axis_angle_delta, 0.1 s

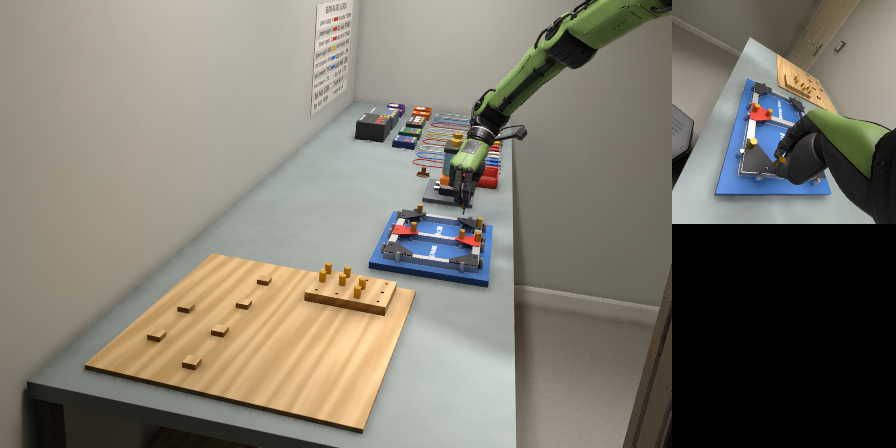R -51 -596 82, 5 1 -100, 99 13 5, 5, tips 15 37 124, 24 57 125, 7 56 125, -10 43 56. Base. Camera 1280 227 592, -69 -63 -36, -70 72 7

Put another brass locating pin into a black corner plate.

position: 0.0 0.3 -0.3; rotation: -0.52 -0.22 0.82 1.2; gripper: 0.0; thumb: 0.1 0.9 -0.3; index: -0.1 -0.5 -0.2; middle: 0.0 -0.4 -0.2; ring: 0.0 0.0 0.0
